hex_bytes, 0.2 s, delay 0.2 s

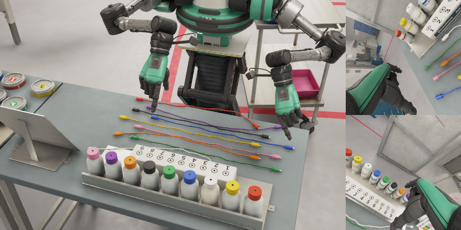R -66 774 1014, 0 100 0, -33 0 -94, 72, tips 15 -12 123, 15 105 124, 6 44 75, -10 40 67, -21 39 60. L 360 897 1016, 43 90 2, 24 -14 96, 72, tips 15 12 123, 15 -105 124, 6 -44 75, -10 -40 66, -21 -39 59. Base. Camera 1072, -2 64 77, 100 3 0

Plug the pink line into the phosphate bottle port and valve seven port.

8008008008008008003FD8008008008008008008008008008008008008008008008B97EE87786C6C4800406800800800800800800800800800800800800800800800800800800
